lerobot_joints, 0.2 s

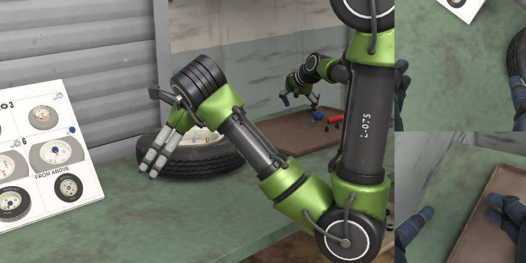R joints 22 42 52 21 -37 108, 806 -536 35, 37 -53 -76, -88 -46 -11, 70, tips 0 -44 146, 12 43 147, -12 44 147. L joints 24 -2 140 48 -93 105, 499 296 152, 58 10 -81, 43 -88 20, 126, tips 0 75 146, 12 -74 146, -12 -74 146. Torso joints 587. Base. Camera -339 933 505, 72 -63 -29, -66 -75 -4
{"right_j1.pos": 21.7, "right_j2.pos": 41.7, "right_j3.pos": 52.1, "right_j4.pos": 20.9, "right_j5.pos": -37.1, "right_j6.pos": 107.8, "right_grip.pos": 56, "right_thumb_x.pos": 0.0, "right_thumb_y.pos": -44.0, "right_thumb_z.pos": 145.6, "right_index_x.pos": 11.5, "right_index_y.pos": 42.8, "right_index_z.pos": 146.6, "right_middle_x.pos": -11.5, "right_middle_y.pos": 43.6, "right_middle_z.pos": 146.9, "left_j1.pos": 24.3, "left_j2.pos": -2.4, "left_j3.pos": 139.7, "left_j4.pos": 48.1, "left_j5.pos": -93.0, "left_j6.pos": 105.5, "left_grip.pos": 100, "left_thumb_x.pos": 0.0, "left_thumb_y.pos": 74.8, "left_thumb_z.pos": 145.6, "left_index_x.pos": 11.5, "left_index_y.pos": -74.1, "left_index_z.pos": 146.4, "left_middle_x.pos": -11.5, "left_middle_y.pos": -73.9, "left_middle_z.pos": 146.5, "t1.pos": 587.4, "forward.pos": 0.0, "left.pos": 0.0, "turn_left.pos": 0.0}

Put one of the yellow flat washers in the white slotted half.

{"right_j1.pos": 19.6, "right_j2.pos": 39.7, "right_j3.pos": 55.3, "right_j4.pos": 17.8, "right_j5.pos": -37.5, "right_j6.pos": 111.8, "right_grip.pos": 56, "right_thumb_x.pos": 0.0, "right_thumb_y.pos": -44.2, "right_thumb_z.pos": 145.6, "right_index_x.pos": 11.5, "right_index_y.pos": 43.0, "right_index_z.pos": 147.0, "right_middle_x.pos": -11.5, "right_middle_y.pos": 42.6, "right_middle_z.pos": 146.9, "left_j1.pos": 24.3, "left_j2.pos": -2.3, "left_j3.pos": 139.7, "left_j4.pos": 48.1, "left_j5.pos": -93.0, "left_j6.pos": 105.5, "left_grip.pos": 100, "left_thumb_x.pos": 0.0, "left_thumb_y.pos": 74.1, "left_thumb_z.pos": 145.9, "left_index_x.pos": 11.5, "left_index_y.pos": -73.7, "left_index_z.pos": 146.3, "left_middle_x.pos": -11.5, "left_middle_y.pos": -73.4, "left_middle_z.pos": 146.8, "t1.pos": 587.2, "forward.pos": 0.0, "left.pos": 0.0, "turn_left.pos": 0.0}
